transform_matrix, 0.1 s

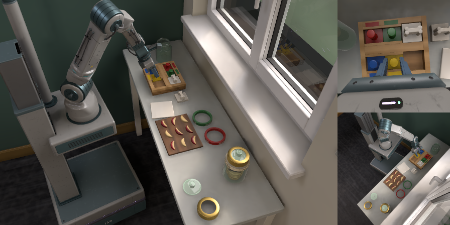R 475 69 59, 40 -7 -92, -17 -98 0, 33. Base. Camera -58 -1118 1079, 32 63 -71, 89 -46 -1
matrix: 0.901 -0.173 0.397 0.475 -0.157 -0.985 -0.073 0.069 0.403 0.003 -0.915 0.059; gripper: 0.033
base: 0.000 0.000 0.000

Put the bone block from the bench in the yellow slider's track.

matrix: 0.901 -0.173 0.397 0.472 -0.157 -0.985 -0.073 0.070 0.404 0.003 -0.915 0.075
